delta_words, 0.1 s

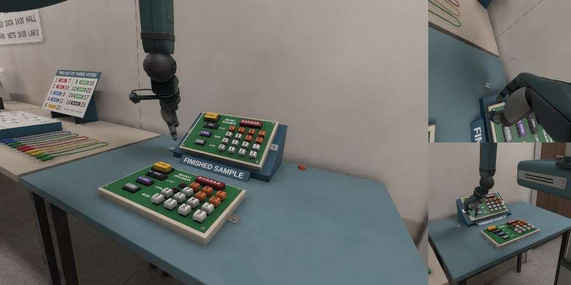R -120 180 672, 23 97 4, -16 0 99, 15, tips 16 26 124, 15 68 125, 7 43 74. Base. Camera 272, 2 29 96, 100 -5 0

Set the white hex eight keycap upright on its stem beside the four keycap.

R left 20 down 9 away 59 tipaway 1 ccw 9 tipright 5 open 1t500500500i500500500m500500500 B500500500
